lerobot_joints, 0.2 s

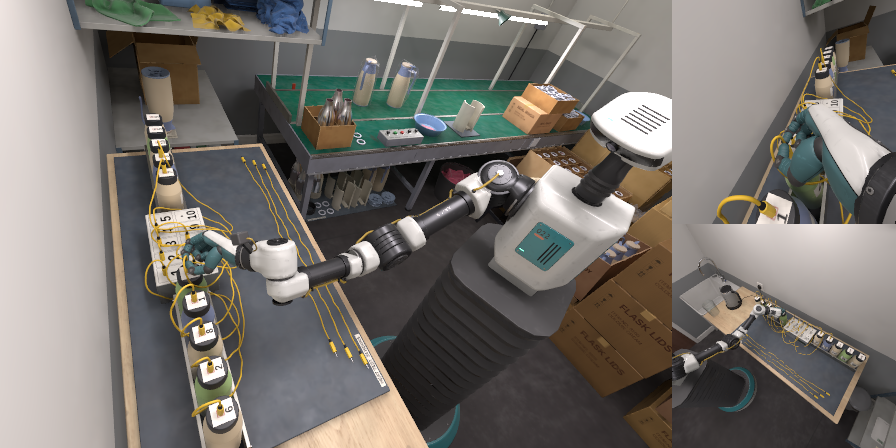R joints 54 17 43 -45 -57 128, 695 -543 228, 78 -29 -55, -31 -95 7, 0, tips 19 38 104, 19 53 107, 6 43 65, -10 43 58, -22 41 52. Torso joints 427. Base. Camera 894 -71 870, -62 -39 -68, -67 71 21
{"j1.pos": 54.1, "j2.pos": 17.1, "j3.pos": 42.6, "j4.pos": -45.3, "j5.pos": -56.8, "j6.pos": 127.7, "grip.pos": 0, "thumb_x.pos": 18.5, "thumb_y.pos": 38.3, "thumb_z.pos": 104.3, "index_x.pos": 19.2, "index_y.pos": 53.0, "index_z.pos": 106.5, "middle_x.pos": 6.3, "middle_y.pos": 43.5, "middle_z.pos": 64.8, "ring_x.pos": -10.2, "ring_y.pos": 43.0, "ring_z.pos": 57.5, "little_x.pos": -21.8, "little_y.pos": 40.9, "little_z.pos": 52.3, "t1.pos": 426.8, "forward.pos": 0.0, "left.pos": 0.0, "turn_left.pos": 0.0}

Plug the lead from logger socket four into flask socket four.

{"j1.pos": 53.6, "j2.pos": 17.2, "j3.pos": 44.0, "j4.pos": -44.7, "j5.pos": -57.7, "j6.pos": 126.8, "grip.pos": 6, "thumb_x.pos": 17.5, "thumb_y.pos": 30.8, "thumb_z.pos": 107.2, "index_x.pos": 18.2, "index_y.pos": 62.7, "index_z.pos": 108.0, "middle_x.pos": 6.3, "middle_y.pos": 43.2, "middle_z.pos": 70.4, "ring_x.pos": -10.2, "ring_y.pos": 40.2, "ring_z.pos": 64.6, "little_x.pos": -21.6, "little_y.pos": 40.3, "little_z.pos": 55.3, "t1.pos": 426.7, "forward.pos": -0.1, "left.pos": 0.0, "turn_left.pos": 0.0}
